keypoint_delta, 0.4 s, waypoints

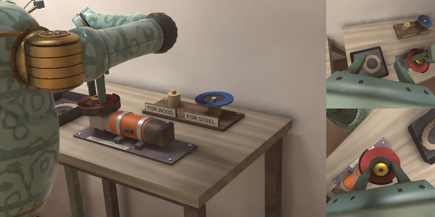R -228 523 1422, 0 100 0, -48 0 88, 64. L -368 436 1574, 55 79 27, 44 0 -90, 80. Base. Camera 645, -3 38 93, 100 7 0

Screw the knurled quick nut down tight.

R500500499542501566456500437 L500500500 B500500500
